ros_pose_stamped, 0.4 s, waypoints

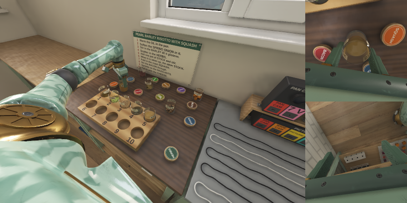R 29 -605 729, 0 -1 -100, -1 100 -1, 110. L 490 580 880, 1 0 -100, 25 97 0, 55. Base. Head 40 45. Camera 155 53 1311, 54 45 -71, 64 -77 0
right_pose: {position: {x: 0.0289, y: -0.6047, z: 0.7286}, orientation: {x: -0.005, y: 1.000, z: -0.005, w: 0.001}}
right_gripper: {position: 0.1100}
left_pose: {position: {x: 0.4898, y: 0.5802, z: 0.8801}, orientation: {x: 0.128, y: 0.992, z: 0.001, w: 0.004}}
left_gripper: {position: 0.0550}
base: {forward: 0.0000, left: 0.0000, turn_left: 0.000}
head: {pan: 0.699, tilt: 0.787}

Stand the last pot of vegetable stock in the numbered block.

right_pose: {position: {x: 0.0287, y: -0.6051, z: 0.7284}, orientation: {x: -0.005, y: 1.000, z: -0.005, w: 0.002}}
left_pose: {position: {x: 0.4612, y: 0.5810, z: 0.9574}, orientation: {x: 0.127, y: 0.992, z: -0.002, w: 0.001}}
left_gripper: {position: 0.0398}
base: {forward: 0.0001, left: -0.0002, turn_left: 0.000}
